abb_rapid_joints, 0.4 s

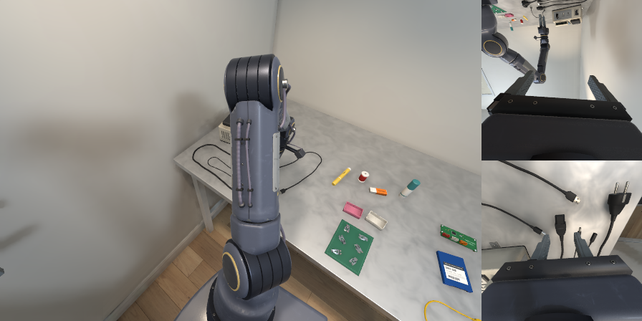R joints 32 24 -49 103 21 42 87, 197 -581 70, 3 1 -100, -8 100 1, 48. L joints 5 31 2 90 60 88 51, 464 54 347, -18 -98 -11, 97 -19 16, 110. Torso joints 510. Camera 15 -68 721, 35 -56 -75, -85 -53 0
T_ROB_R: MoveAbsJ [31.6,23.8,-48.5,103.4,21.3,42.1,87.1], vmax, fine, tool0;
T_ROB_R: g_MoveTo 47.9;
T_ROB_L: MoveAbsJ [5.1,31.2,1.9,89.7,59.5,88.1,51.1], vmax, fine, tool0;
T_ROB_L: g_MoveTo 110.0;
Set_torso [509.7];

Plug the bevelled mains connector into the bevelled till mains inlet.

T_ROB_R: MoveAbsJ [31.0,25.4,-49.2,102.7,20.7,41.6,88.7], vmax, fine, tool0;
